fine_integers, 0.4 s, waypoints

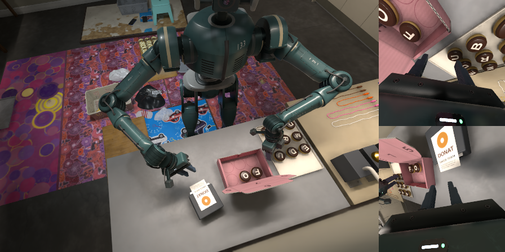R 485 -196 161, 15 55 -82, 22 -83 -52, 30. L 438 215 106, 27 25 -93, -67 75 1, 66. Base. Camera 688 -209 946, -48 5 -88, 14 99 -2
48467,-19560,16134,-25480,-2245,-2712,3001,43760,21526,10552,-9900,25978,2021,6609,0,0,0

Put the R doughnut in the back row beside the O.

48464,-19561,16126,-25490,-2244,-2712,3001,35033,34349,6916,-8390,26476,1726,6609,-11,8,1
